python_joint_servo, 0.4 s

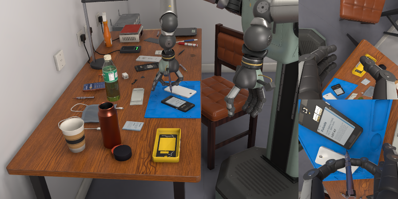R joints 117 39 -130 118 -66 10 -164, 449 -240 65, -5 -7 -100, 84 -54 0, 5, tips 0 -13 129, 23 81 144, 0 10 131, -23 81 144. L joints 139 55 -126 125 -76 15 -26, 472 291 216, 18 0 -98, 98 -2 18, 52, tips 0 36 145, 23 -34 146, 0 -34 146, -23 -34 146. Torso joints 628. Base. Camera 1056 971 770, -33 -80 -49, -90 42 -8
right.servo_j([2.047, 0.678, -2.272, 2.067, -1.150, 0.173, -2.854])
right.gripper.move(0.005)
right.move_thumb(0.000, -0.013, 0.129)
right.move_index(0.023, 0.081, 0.144)
right.move_middle(0.000, 0.010, 0.131)
right.move_ring(-0.023, 0.081, 0.144)
left.servo_j([2.430, 0.964, -2.200, 2.186, -1.321, 0.264, -0.450])
left.gripper.move(0.052)
left.move_thumb(0.000, 0.036, 0.145)
left.move_index(0.023, -0.034, 0.146)
left.move_middle(0.000, -0.034, 0.146)
left.move_ring(-0.023, -0.034, 0.146)
torso.move(0.628)
base.move(0.000, 0.000, 0.000)

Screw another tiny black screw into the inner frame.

right.servo_j([2.028, 0.674, -2.276, 2.060, -1.140, 0.157, -2.853])
right.gripper.move(0.000)
right.move_thumb(0.000, 0.009, 0.112)
right.move_index(0.023, 0.082, 0.144)
right.move_middle(0.000, -0.023, 0.098)
right.move_ring(-0.023, 0.082, 0.144)
left.move_middle(0.000, -0.034, 0.147)
left.move_ring(-0.023, -0.034, 0.147)
